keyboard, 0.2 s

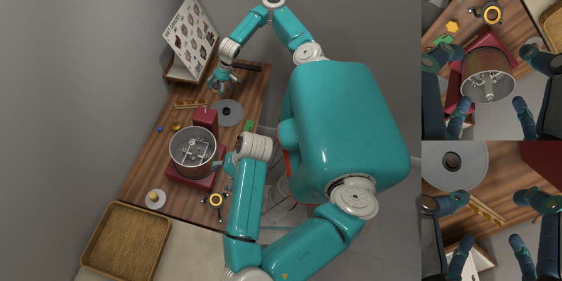R -3 789 774, -22 97 -2, -97 -22 -6, 66, tips 0 -40 123, 39 0 123, 0 39 123, -40 0 123. L 24 666 283, -24 96 12, -23 7 -97, 79, tips 0 47 123, 46 0 123, 0 -46 123, -46 0 123. Base. Camera 1885, -5 85 52, 100 5 0

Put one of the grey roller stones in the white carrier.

R> d2 f26 w38 i3 q3 L> x1
